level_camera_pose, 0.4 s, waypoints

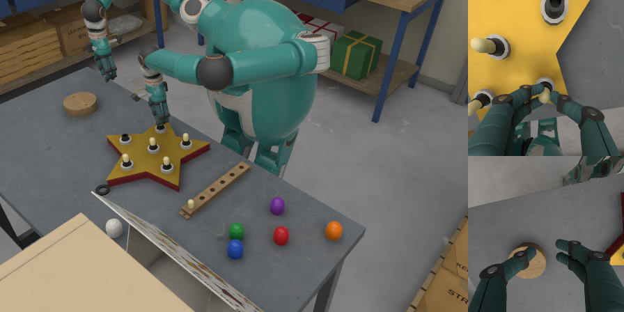R -452 806 1361, 0 100 0, 65 -1 -76, 30, tips 0 -24 145, 12 23 146, -12 23 147. L -243 872 1181, 2 100 -1, -56 1 83, 7, tips 0 13 144, 12 -11 146, -12 -11 146. Base. Camera 948, 1 66 75, 100 -1 0
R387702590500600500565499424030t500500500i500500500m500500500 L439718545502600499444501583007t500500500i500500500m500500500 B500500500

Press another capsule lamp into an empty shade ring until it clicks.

R387701590500600500565500424030i500501500 L440710544501600500444501583010t500504499i500495500m500495500 B501500500
